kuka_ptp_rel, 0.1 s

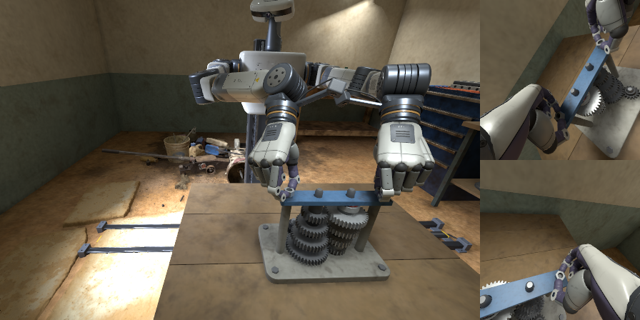R joints 85 10 -76 50 44 -73 88, 801 -91 157, 22 26 -94, 77 -64 0, 6, tips 17 32 107, 18 61 108, 6 44 64, -10 42 57, -22 41 52. L joints 89 8 -76 34 73 -59 -2, 802 88 158, 5 9 -99, -89 45 0, 5, tips 18 -32 106, 18 -60 108, 7 -44 63, -10 -42 57, -22 -41 52. Torso joints 604. Base. Camera 1124 -206 386, -90 6 -43, 5 100 3

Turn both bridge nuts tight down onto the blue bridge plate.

R: PTP_REL {A1 0.33, A2 -3.51, A3 0.05, A4 -4.78, A5 -2.20, A6 -3.15, A7 6.42}
R: GRIP(0.0)
L: PTP_REL {A1 -0.63, A2 0.58, A3 1.27, A4 0.82, A5 1.31, A6 0.72, A7 -9.36}
L: GRIP(0.0)
L: SET_ring({ring_x -0.1, ring_y -1.0, ring_z -1.0})
L: SET_little({little_x -0.4, little_y -1.0, little_z -1.0})
